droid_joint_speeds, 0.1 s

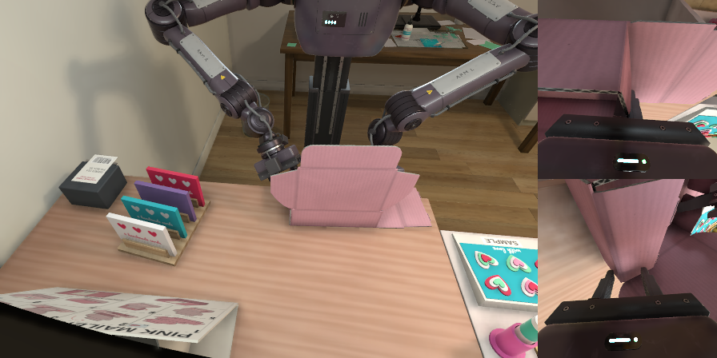R joints 75 57 -108 109 -14 -16 130, 532 -110 931, 53 49 -69, -7 83 55, 48. L joints 79 34 -114 104 -46 -45 150, 501 109 869, 53 0 -85, -1 100 0, 2. Torso joints 806. Base. Camera 1036 -110 1498, -70 -9 -71, -11 99 -2

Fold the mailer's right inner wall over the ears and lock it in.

[0.33, -0.41, -0.17, 0.03, -0.62, -0.65, 0.22, 0.57, 0.00, 0.00, 0.00, 0.00, -0.01, 0.00, 0.00, 0.96, -0.002, 0.000, 0.000, 0.00]
